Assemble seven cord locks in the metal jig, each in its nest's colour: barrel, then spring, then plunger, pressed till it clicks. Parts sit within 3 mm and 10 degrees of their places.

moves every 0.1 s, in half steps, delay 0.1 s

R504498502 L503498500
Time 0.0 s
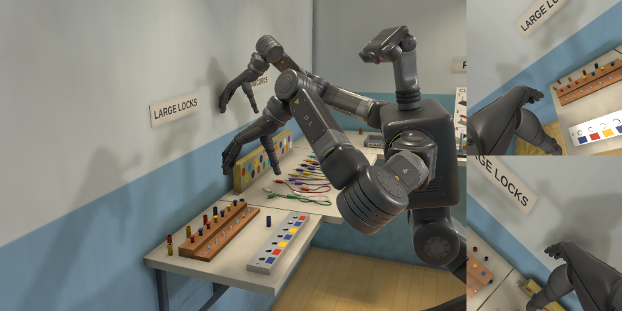C516 R500564613500600500404500528096t515488623i521606624m504606625r487607622l472604602e571556655 L505580500500600500596500471096t515512623i521394624m504394625r487393622l472396602e556575433

B495501500
B484504500
B475507500
L511492498 B474507500
R507492496 B485504500
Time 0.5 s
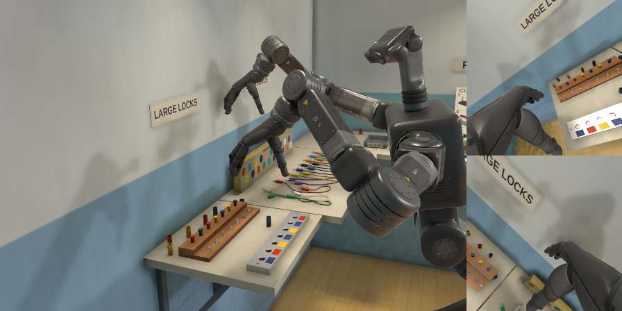C516 R506564609500600500404500528096t515488623i521606624m504606625r487607622l472604602e576556652 L512580496500600500596500471096t515512623i521394624m504394625r487393622l472396602e561575430

hold
hold
hold
hold
hold
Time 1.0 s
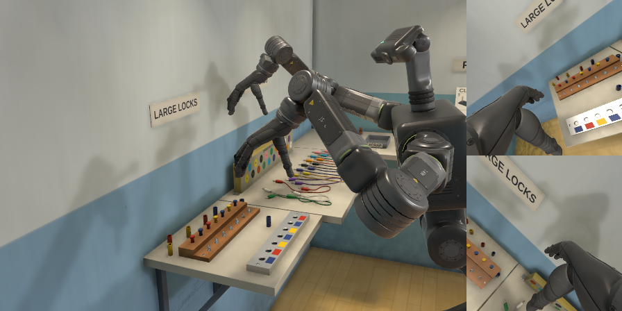C516 R507565609501600500404501529096t515488623i521606624m504606625r487607622l472604602e579556650 L512581496501600500596499471096t515512623i521394624m504394625r487393622l472396602e563575428

hold
hold
hold
hold
hold
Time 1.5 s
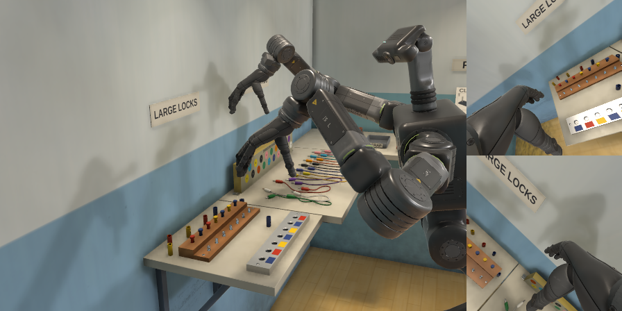C516 R508564608500600500404500528096t515488623i521606624m504606625r487607622l472604602e579556650 L513580495500600500596500471096t515512623i521394624m504394625r487393622l472396602e564575428

hold
Li498500500m500512501r500507501l500501501
Li496500500m500543488r500533498l501518507
Li495500500m501559464r501561474l505549500
Lm502544454r502555453l507563474
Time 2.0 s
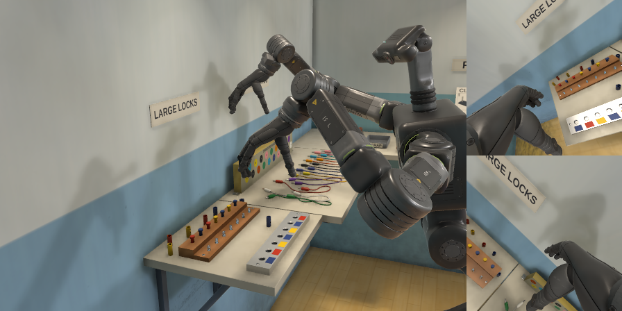C516 R508564608500600500404500528096t515488623i521606624m504606625r487607622l472604602e579556650 L514580495500600500596500471088t515512623i518395624m504424621r488415622l472406607e564575428

Li498500500m502520465r500531451l505544454
Lr501508469l501516459
Lm500502493l500500479
Lm500501495r501500495l501500496
R504498504 L503500503t500495501i500505501m500500497l501500498
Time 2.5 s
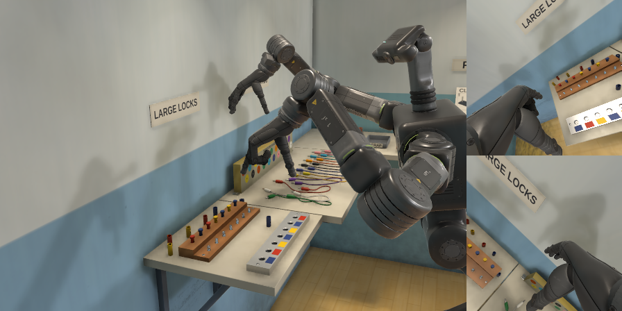C516 R508564608500600500404500528096t515488623i521606624m504606625r487607622l472604602e579556650 L514580495500600500596500471072t515512623i516395624m506456576r490460567l478461561e564575428

R509498510e508496509 L502504509t500490501i500510501
R523498525e524490526 L503512521500504500500t500488501i500511501
R543498544e543492547 L507522543500508500500t500487500i500513500
R561498566e553508560 L509534563500510500500t500487500i500513500
R572496578e562512565 L510542578499512501500t500487500i500513500
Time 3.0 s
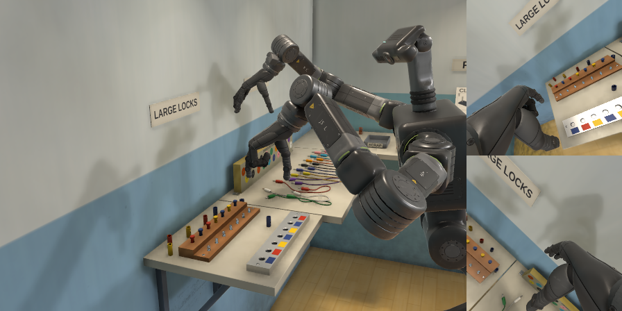C516 R514564614500600500404500529096t515488623i521606624m504606625r487607622l472604602e584555655 L514584501501600500595500468049t515497624i516410625m506456575r490460566l479461560e562575429

R573498582e579504568 L508552585499514501500t500486500i500513500
R576498582e588500566 L508560588500516500500t500488500i500512500
R577498584 L509566587501516501500t500490500i500512500
R577498581 L509570587501514501500t500492500i500504500
R573496579500500500500 L509572587500514500500t500497500i500504500
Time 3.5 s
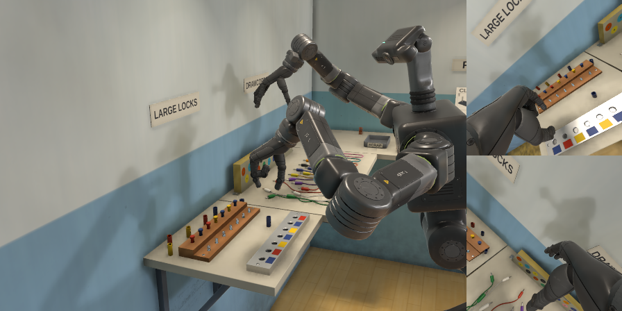C516 R532564635500600500404500529096t515488623i521606624m504606625r487607622l472604602e603557672 L516599523500600500590500456021t515479624i516429625m506456575r490460566l479461560e551580438

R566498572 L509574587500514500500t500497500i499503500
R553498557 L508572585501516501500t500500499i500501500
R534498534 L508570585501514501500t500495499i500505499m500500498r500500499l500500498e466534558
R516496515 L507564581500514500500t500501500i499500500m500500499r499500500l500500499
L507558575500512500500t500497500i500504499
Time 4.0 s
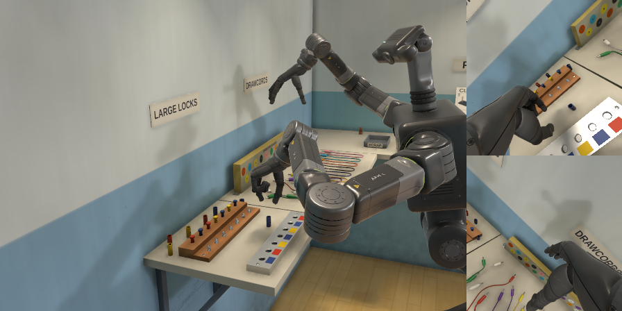C516 R545564649500600500404500528096t515488623i521606624m504606625r487607622l472604602e620562680 L518618545500600500584500445015t515474624i516433625m506456574r490460565l479461559e541589453

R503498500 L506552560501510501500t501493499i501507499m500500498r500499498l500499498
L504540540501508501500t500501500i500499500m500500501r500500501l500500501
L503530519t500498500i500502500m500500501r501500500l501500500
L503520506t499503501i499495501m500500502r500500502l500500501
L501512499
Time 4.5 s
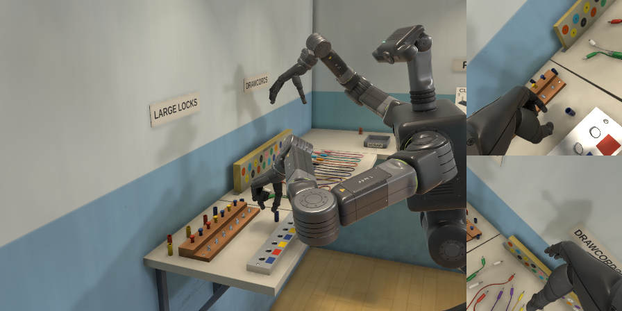C516 R546564650500600500404500528096t515488623i521606624m504606625r487607622l472604602e621562680 L518629557500600499580500440011t516472624i516435625m506457574r490460565l479461559e537596464

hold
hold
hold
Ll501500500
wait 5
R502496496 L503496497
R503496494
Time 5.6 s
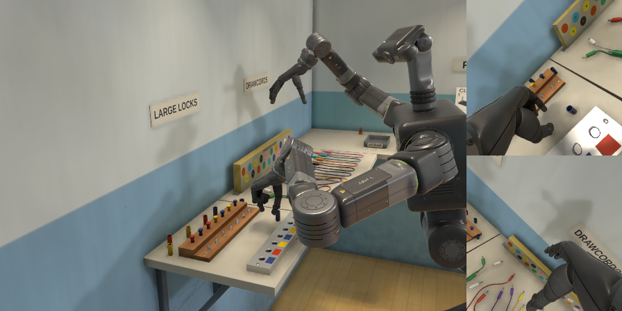C516 R546564650500600500404500528096t515488623i521606624m504606625r487607622l472604602e621562680 L518631557500600500580500440014t515474624i515432625m506456574r490460566l479461559e537597464

hold
hold
hold
L507498505
L512498513500498500500
L528498531500496500500
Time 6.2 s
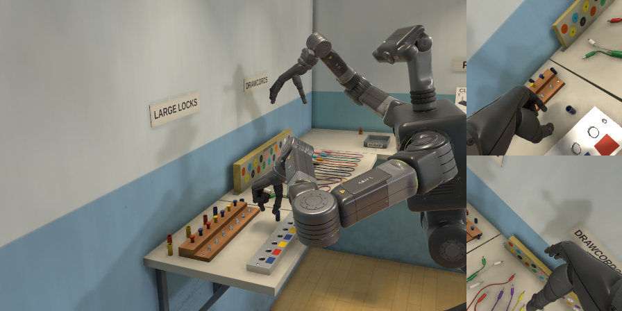C516 R546564649500600500404500528096t515488623i521606624m504606625r487607622l472604602e621562680 L519630557500600500580500440014t515474624i515432625m506456574r490460566l479461559e537597464

L539498545501496501500
L538498544501496501500
L526500528500496500500
L514504512
L506506503
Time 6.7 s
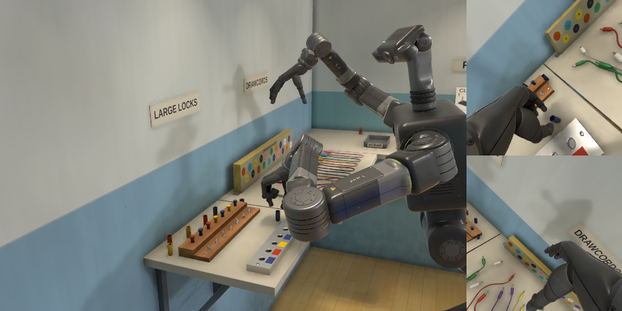C516 R546564649500600500404500528096t515488623i521606624m504606625r487607622l472604602e621562680 L527631566500600500582500443014t515474624i515432625m506456574r490460566l479461559e534599475

hold
hold
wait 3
L501508499500502500500
L501518499e502504496
L501522499500504500500
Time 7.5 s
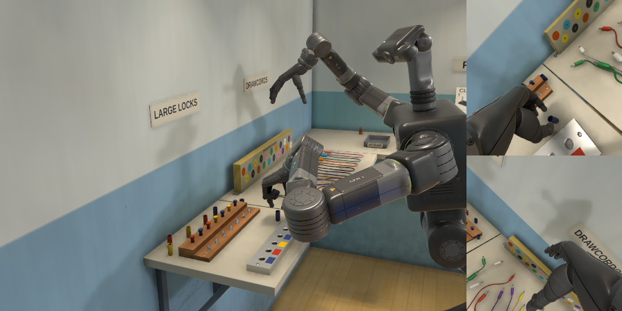C516 R546564649500600500404500528096t515488623i521606624m504606625r487607622l472604602e621562680 L527632567500600500582500442014t515474624i515432625m506456574r490460566l479461559e534600475

L501518499
L501512499
L501504499
hold
hold
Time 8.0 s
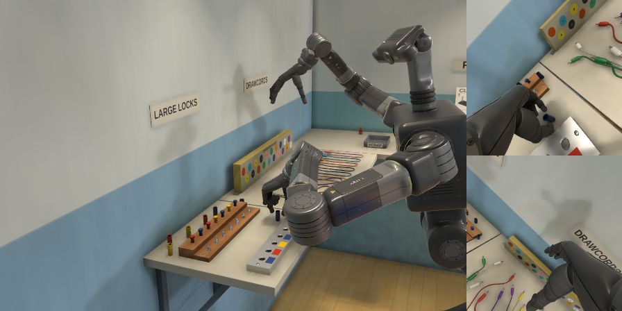C516 R546564649500600500404500528096t515488623i521606624m504606625r487607622l472604602e621562680 L527636567500600500581500441014t515474624i515432625m506456574r490460566l479461559e534602475

L500498497t500495500i500505500
L500500497
Lt500495500i500505500
Lt500496500i500505500
Lt500496500i501505500
Lt500496500i501505500
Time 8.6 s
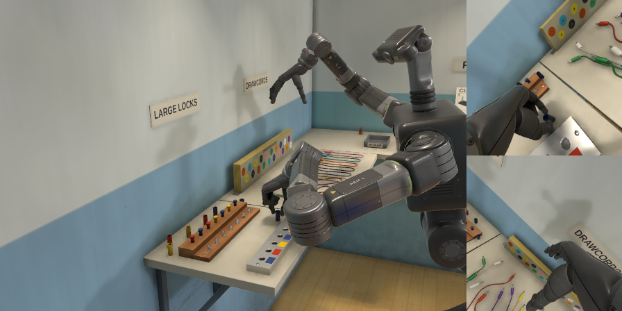C516 R546564649500600500404500528096t515488623i521606624m504606625r487607622l472604602e621562680 L527637567500600500581500441005t515468624i515439626m506456574r490460566l479461559e535602474

L501490499t500496500i501505500
L502482496t500498499i500503499
L500468489t501494498i501507498m500500498r500500498l500500499
L500462476500496500500t501489496i501510496m500500497r500500497l500500497
L499462449501492501500t501488496i501510496m500500497
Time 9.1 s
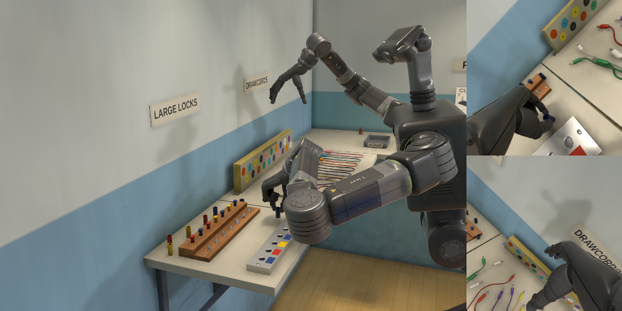C516 R546564649500600500404500528096t515488623i521606624m504606625r487607622l472604602e621562680 L527632565500600500581500441002t515466624i516442626m506456573r490460565l479461559e534600474

L497470423501488501500t501488496i502511496m500500497r500500497
L497482405501484501500m500500497r500500497l501499498e532480414
L496490398500482500500t501489497m500500497l501499498
L496498398500482500500m500500497r500500497l501499498
L495502404500484500500m500500497l500500498
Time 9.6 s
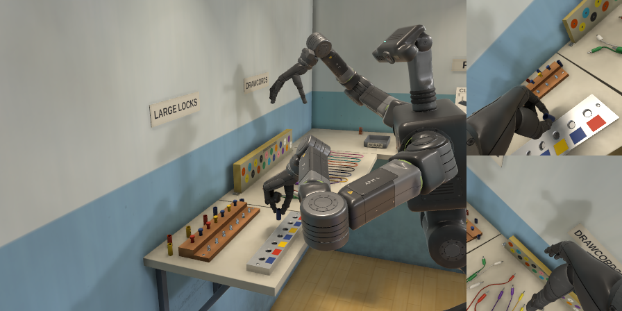C516 R546564649500600500404500528096t515488623i521606624m504606625r487607622l472604602e621561680 L525627545499600501588501452001t515465624i516442625m506456569r490460561l479460555e540595457

L496506425500488500500m500500497r500499497l500500498
L498510450500492500500
L501514475m500500497r500499498l500499498
L502512490
L501506499m500499498r500499498
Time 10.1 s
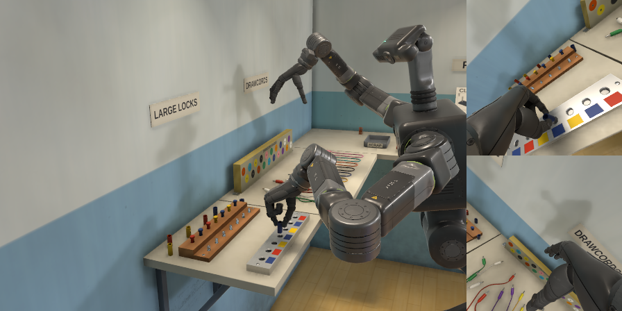C516 R546564649500600500404500528096t515488623i521606624m504606625r487607622l472604602e621561680 L525630530499600501591502459001t515465624i516442625m507456564r490459558l479459552e551594441

hold
hold
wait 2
L501500499499498499500
L500504500497494497500
L500506500496494496500
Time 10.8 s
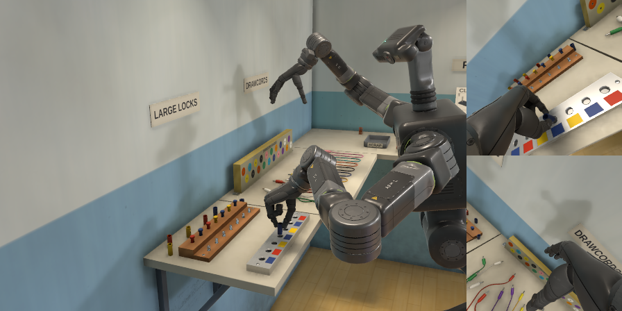C516 R546564649500600500404500528096t515488623i521606624m504606625r487607622l472604602e621561680 L525631530499600500591501459001t515465624i516442625m507455563r490458556l478459551e551594441

L500508500t502489496r499499499
L501508499
L501508499
L501508499
L501508499
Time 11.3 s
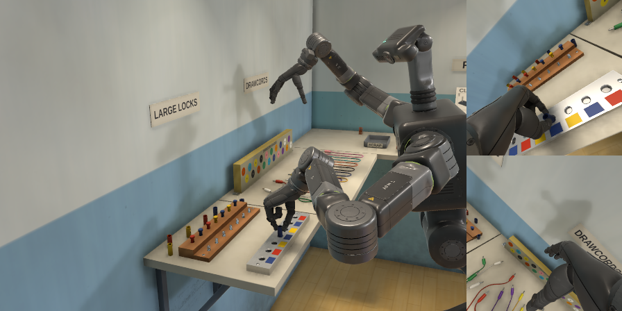C516 R546564649500600500404500528096t515488623i521606624m504606625r487607622l472604602e621561680 L524633530501600499592498462001t515465624i516442625m507455563r490457556l478458551e550595443

L501508499
L501508499
L501506499
hold
hold
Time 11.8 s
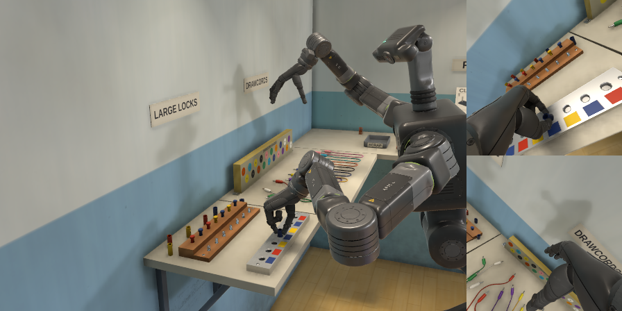C516 R546564649500600500404500528096t515488623i521606624m504606625r487607622l472604602e621561680 L524635530501600499592498462001t515465624i516442625m507455563r490457556l478458551e551596442

Lt502492498i501509497
Lt500497499i500503499
L503496500t500501500i500499500
Lt500501500i500498500
L501498499t500501500i500498500
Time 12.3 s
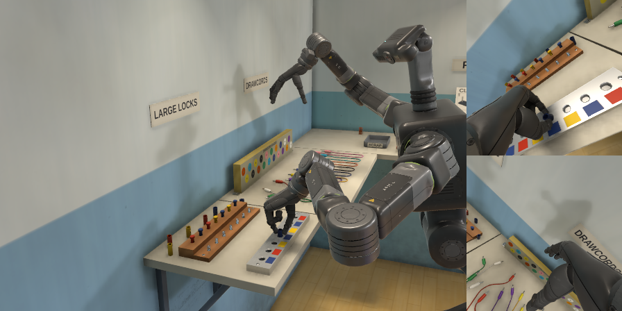C516 R546564649500600500404500528096t515488623i521606624m504606625r487607622l472604602e621561680 L525635530501600499592498462003t515466624i516441625m507455563r490457556l478458551e551596442

L501498499t500502500i500498500
L501490499t500506500i500494500m500500502r500501501l500501501
L500480500t500507500i499493500m500499504r500501502l500501504
L500468500t500505500m500501507r500502506l500501503
L496462501m500501504r500501504l501501506
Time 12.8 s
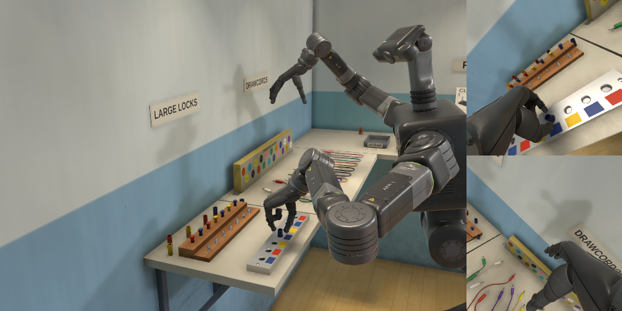C516 R546564649500600500404500528096t515488623i521606624m504606625r487607622l472604602e621561680 L524633530501600499592499462013t515472624i516434625m507455566r490458557l478460553e550596442

L474464505m500503505l501501504e487482509
L449476509500498500500m500501504r500502503l501501504e482486516
L422488515500496500500r500502503e478494523
L404494520501496501500r500501503
L396498520m499499502
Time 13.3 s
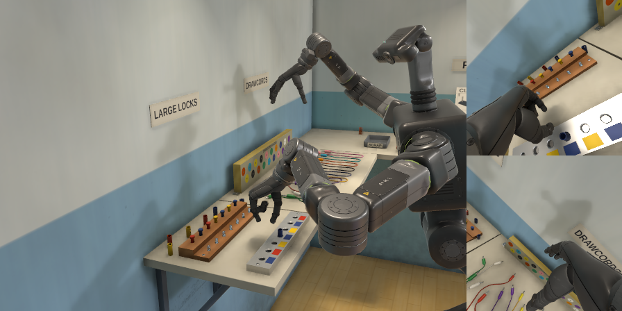C516 R546564649500600500404500528096t515488623i521606624m504606625r487607622l472604602e621562680 L512627533501600499593498463014t515474624i515432625m507457573r490461564l479461559e546592446

L393496520501496501500r500499501
L392496521r500499501
L390498520501496504500r500499501
L390498520501496504500r500499501e469496555
L392498521e471492560
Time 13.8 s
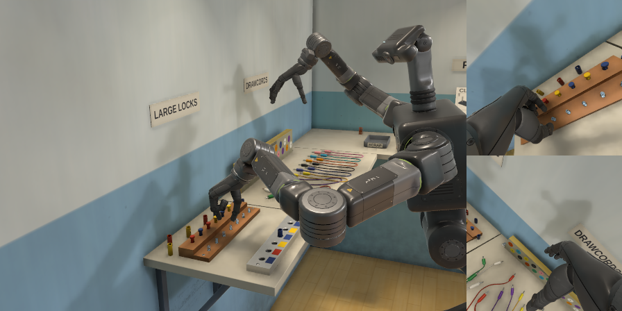C516 R546564649500600500404500528096t515488623i521606624m504606625r487607622l472604602e621562680 L484627539501600499594499466014t515474624i515432625m506456574r490460565l479461559e539594458

L394500521501496501500e472492567
L403504519e475496567
L424514512500496503500
L451520509
L476518503
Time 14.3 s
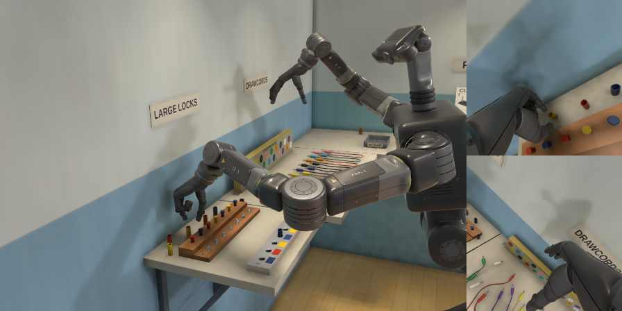C516 R546564649500600500404500529096t515488623i521606624m504606625r487607622l472604602e621562680 L461629544501600500595499468014t515474624i515432625m506456574r490460566l479461559e532592473

L494514500
hold
L501502499501500501500
hold
hold
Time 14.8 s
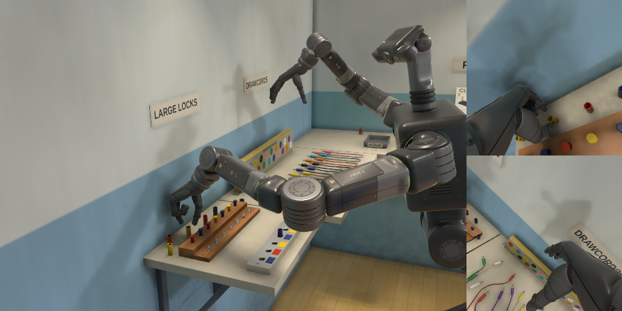C516 R546564649500600500404500528096t515488623i521606624m504606625r487607622l472604602e621562680 L459632544500600500595500468014t515474624i515432625m506456574r490460566l479461559e532593476

hold
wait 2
L501506499
L501516499500502500500
L501522499
L501518499500502500500
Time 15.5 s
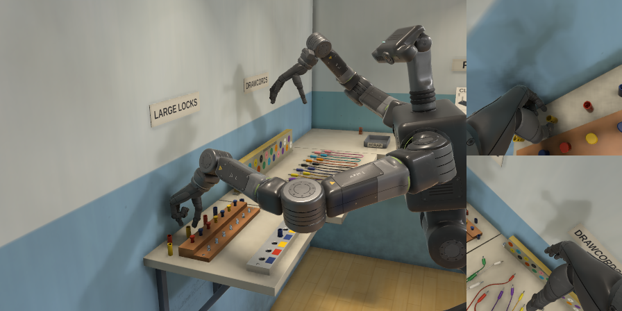C516 R546564649500600500404500528096t515488623i521606624m504606625r487607622l472604602e621562680 L458634544500600500595500468014t515474624i515432625m506456574r490460566l479461559e532594476

L501510499
L501502499
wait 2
L501498499t500496500i500505500
L501500499
Li500505500
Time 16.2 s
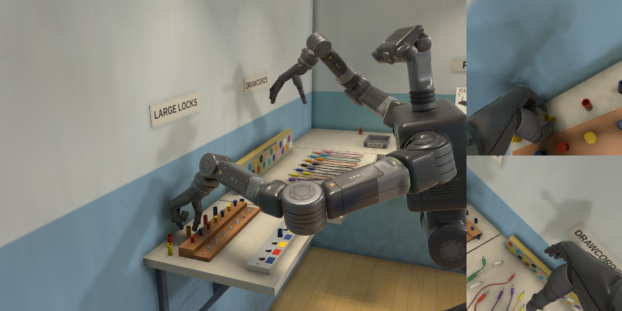C516 R546564649500600500404500528096t515488623i521606624m504606625r487607622l472604602e621562680 L458636544500600500594500467013t515473624i515433626m506456574r490460566l479461559e533596476

Lt499497500i500506500
Lt500497500i501506500
L501496499t500497500i501506500
L501488499t500497500i500506500
L501478499t500501500i500502499
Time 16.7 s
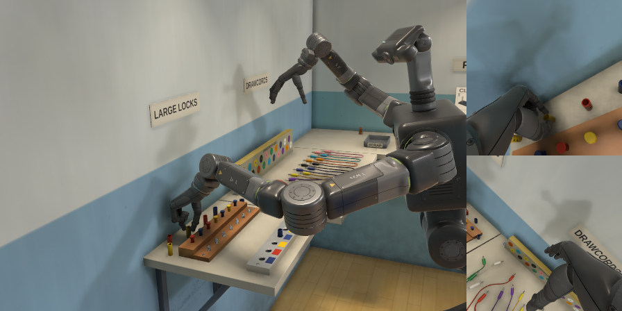C516 R546564649500600500404500528096t515488623i521606624m504606625r487607622l472604602e621562680 L458637544500600500594500467004t515468624i516442626m506456574r490460566l479461559e533596476

L507462499t501496499i501505498m500500499
L517452498500502500500t501491497i502509496m501500497r500500497l500500498
L541448497t501487496i501510496l501500497
L568450494500502500500t501488497m500500497r500500497e509482459
L592462494500504500500m500500497r500500497l501499497e515488448
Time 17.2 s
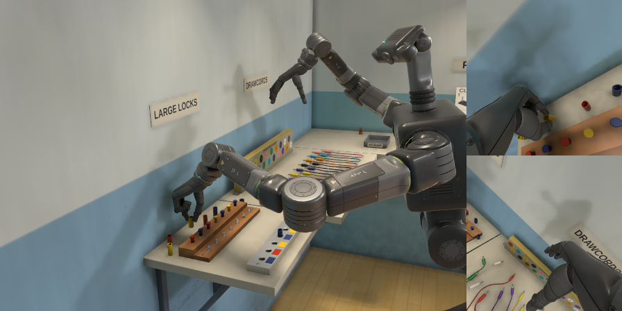C516 R546564649500600500404500528096t515488623i521606624m504606625r487607622l472604602e621562680 L462628544500600500594500466002t515467624i516444625m506456572r490460564l479461558e533593473

L606478494500504500500i502510497m500500497r500500497e519496447
L614492493500504500500m500500497l500500498
L614498493500504500500m500500497r500500497l500500498
L614498493
L615500495501504499500m500500497r500499497l500499498
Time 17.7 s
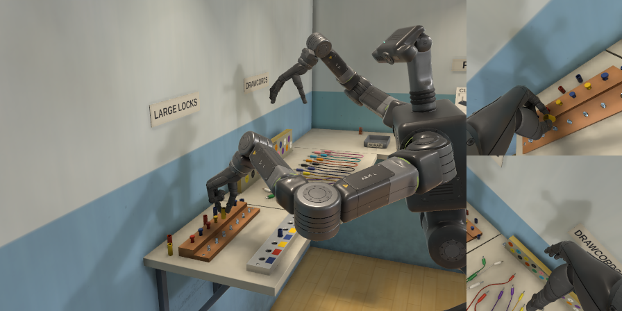C516 R546564649500600500404500528096t515488623i521606624m504606625r487607622l472604602e621562680 L488622542498600500593502464002t515467624i517444626m506456568r490460560l479460554e537592460

L615502495e517500471
L614506493499504499500m500500497l500499498
L612512495499504499500
L605522496m500499498r499499499l500499499
L585528498501504499500
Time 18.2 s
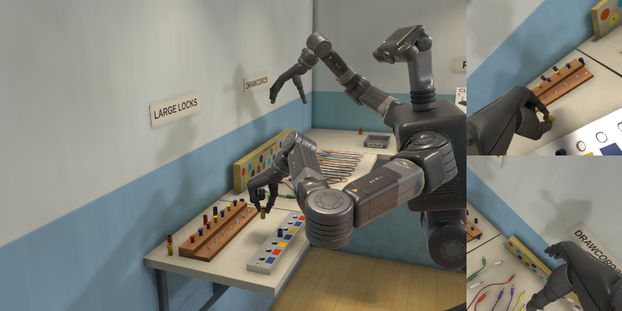C516 R546564649500600500404500528096t515488623i521606624m504606625r487607622l472604602e621562680 L516624541498600500592502461002t515467624i517444626m506456564r490459557l478459551e542593453

L561530498
L533526497t502490497r500498499
L514518498
L504508499499500499500
hold
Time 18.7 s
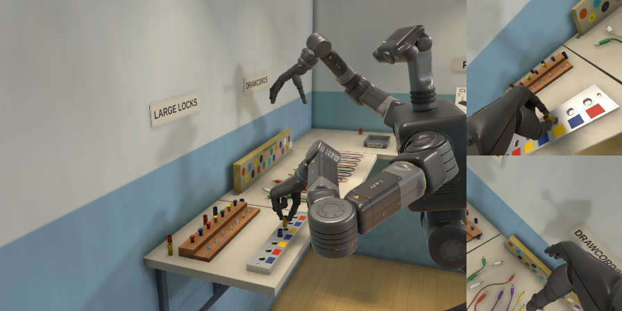C516 R546564649500600500404500528096t515488623i521606624m504606625r487607622l472604602e621562680 L529630541498600501591502459002t515467624i517444626m506455563r490457556l478458551e543597452

hold
hold
hold
L499500499499500499500
L497502500495498494500
L497504500493496493500
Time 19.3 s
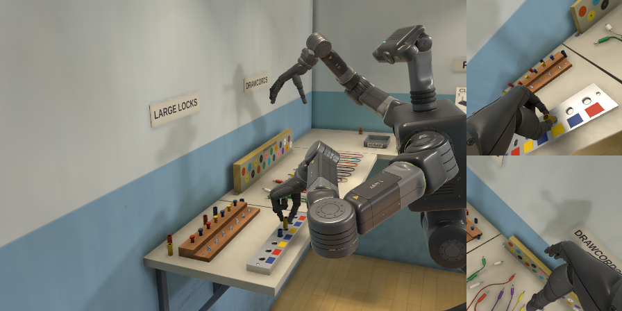C516 R546564649500600500404500528096t515488623i521606624m504606625r487607622l472604602e621562680 L529631540499600500591500459002t515467624i517444626m506455563r490457556l478458551e543597453

L500506500
L501508499
L501510499
L501510499
L501508499
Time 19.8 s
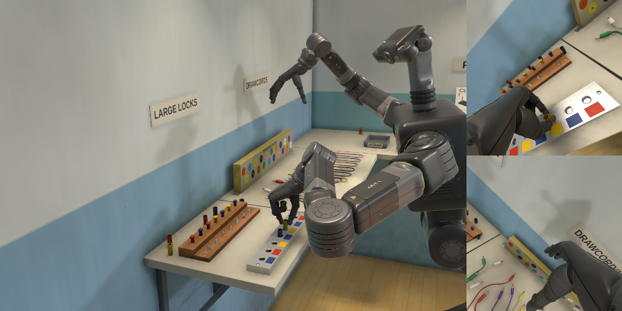C516 R546564649500600500404500528096t515488623i521606624m504606625r487607622l472604602e621562680 L529633541502600497592497461002t515467624i517444626m506455563r490457556l478458551e542598454

L501508499
L501508499
L501506499
hold
hold
